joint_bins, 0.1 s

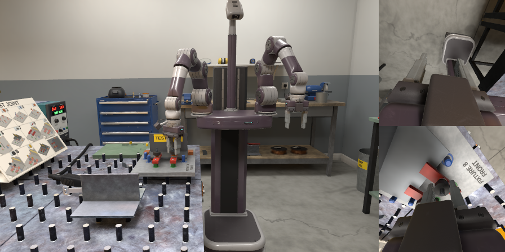R joints 21 18 39 92 -1 30 -163, 408 -327 130, 1 -1 -100, 61 80 0, 35. L joints 15 -14 45 107 0 43 -17, 329 262 231, -1 0 -100, -3 -100 0, 65. Torso joints 685. Base. Camera 1570 -211 481, -98 -3 -19, -3 100 -2

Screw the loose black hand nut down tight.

127 127 128 129 127 127 174 59 128 128 128 128 128 128 128 176 128 128 128 128
